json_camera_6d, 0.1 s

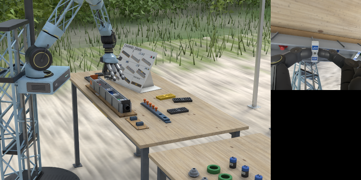R -171 -71 2976, 3 99 10, 53 7 -85, 11, tips 0 -21 157, 30 126 155, 0 14 160, -30 122 159. Base. Camera 925, 0 -96 -30
{"arm": {"position": [-0.171, -0.071, 2.976], "rotation": [0.849, -0.077, 0.524, 0.528, 0.071, -0.846], "gripper": 0.011, "thumb": [0.000, -0.021, 0.157], "index": [0.030, 0.126, 0.155], "middle": [0.000, 0.014, 0.160], "ring": [-0.030, 0.122, 0.159]}, "base": [0.000, 0.000, 0.000]}

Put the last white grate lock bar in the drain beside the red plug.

{"arm": {"position": [-0.216, -0.065, 2.991], "rotation": [0.905, -0.030, 0.424, 0.425, 0.077, -0.902], "gripper": 0.000, "thumb": [0.000, -0.016, 0.156], "index": [0.030, 0.126, 0.156], "middle": [0.000, 0.006, 0.157], "ring": [-0.030, 0.126, 0.155]}, "base": [0.000, 0.000, 0.000]}
